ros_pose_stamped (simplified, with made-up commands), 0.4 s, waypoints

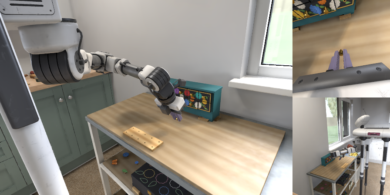R 607 -118 85, 49 1 -87, 1 -100 0, 13. Base. Camera 99 -490 427, 63 69 -36, 71 -70 -8
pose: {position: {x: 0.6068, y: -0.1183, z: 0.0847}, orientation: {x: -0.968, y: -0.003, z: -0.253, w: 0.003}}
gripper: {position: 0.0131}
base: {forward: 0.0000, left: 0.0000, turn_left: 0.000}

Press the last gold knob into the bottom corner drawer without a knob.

pose: {position: {x: 0.7098, y: -0.1565, z: 0.0900}, orientation: {x: -0.848, y: 0.000, z: -0.529, w: 0.001}}
gripper: {position: 0.0000}
base: {forward: 0.0004, left: -0.0003, turn_left: 0.000}
